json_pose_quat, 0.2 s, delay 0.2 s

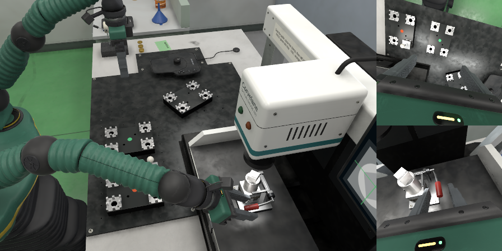R 822 -377 1060, 77 0 -64, 0 -100 0, 45. L 542 131 1231, 0 0 -100, 0 100 0, 110. Base. Camera 573 -730 1775, 16 69 -71, 98 -21 1
{"right": {"position": [0.822, -0.377, 1.060], "rotation": [0.002, -0.905, -0.001, -0.426], "gripper": 0.045}, "left": {"position": [0.542, 0.131, 1.231], "rotation": [0.002, 0.000, -1.000, -0.001], "gripper": 0.110}, "base": [0.000, 0.000, 0.000]}

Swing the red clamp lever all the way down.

{"right": {"position": [0.759, -0.376, 1.103], "rotation": [0.001, -0.887, -0.001, -0.462], "gripper": 0.080}, "left": {"position": [0.541, 0.132, 1.231], "rotation": [0.001, 0.000, -1.000, 0.000]}}
